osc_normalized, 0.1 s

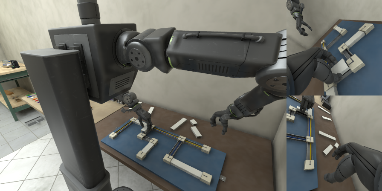R 359 -397 140, 0 0 -100, 64 77 0, 50, tips 13 8 104, 20 71 105, 5 71 106, -8 34 56, -18 33 50. L 286 -27 41, 0 -14 -99, 0 99 -14, 24, tips 13 -20 104, 20 -57 105, 6 -57 105, -8 -36 47, -18 -36 43. Base. Camera -282 -465 580, 72 56 -42, 60 -80 -5

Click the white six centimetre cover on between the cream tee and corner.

[0.000, 0.000, 0.000, 0.000, 0.000, 0.000, -0.24, 0.000, 0.000, 0.000, 0.000, 0.000, 0.000, 0.000, 0.000, 0.000, 0.000, 0.000, 0.000, 0.000, 0.000, 0.000, 0.013, 0.003, -0.021, 0.009, 0.093, -0.014, 0.78, 0.000, 0.000, 0.000, 0.000, 0.000, 0.000, 0.000, 0.000, 0.000, 0.000, 0.000, 0.000, 0.000, 0.000, 0.000, 0.000, 0.000, 0.000]
